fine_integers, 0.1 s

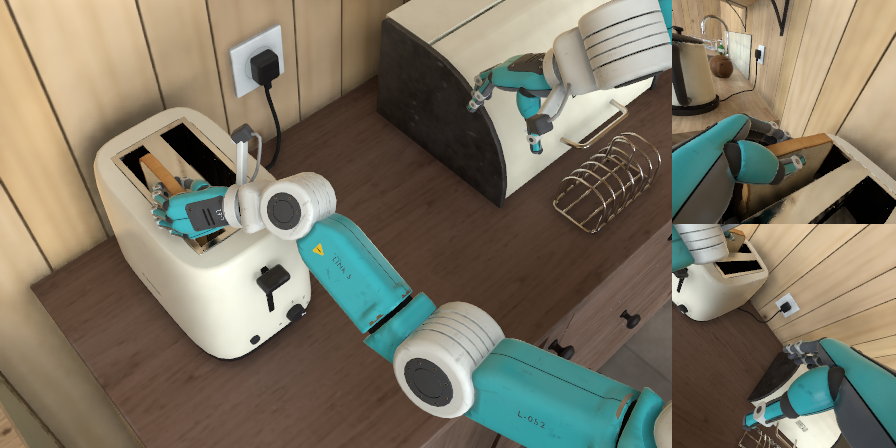R 356 30 1183, 0 0 -100, 100 0 0, 63, tips 10 -8 81, 14 69 82, 3 70 83, -8 70 80, -19 69 68. L 582 285 1084, 91 -9 -41, -10 -99 0, 8, tips 11 -21 82, 14 -40 83, 2 -40 83, -8 -45 80, -18 -49 72. Camera 86 476 1688, 45 -39 -80, -66 -76 0
35584,3020,118300,22208,22213,-46,6340,982,-762,8133,1394,6941,8211,259,6984,8272,-829,7005,8028,-1858,6864,6761,58225,28457,108385,25896,-1312,16724,844,1128,-2136,8230,1429,-3952,8256,214,-3988,8271,-822,-4488,8014,-1811,-4897,7243

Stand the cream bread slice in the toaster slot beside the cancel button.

35571,3013,118305,22220,22217,-58,6340,982,-761,8133,1394,6941,8211,259,6984,8273,-829,7005,8029,-1858,6863,6762,58200,28635,108466,25910,-1281,16737,3955,1022,-543,8231,1429,-5627,8256,263,-5637,8270,-823,-5611,8015,-1811,-5697,7243
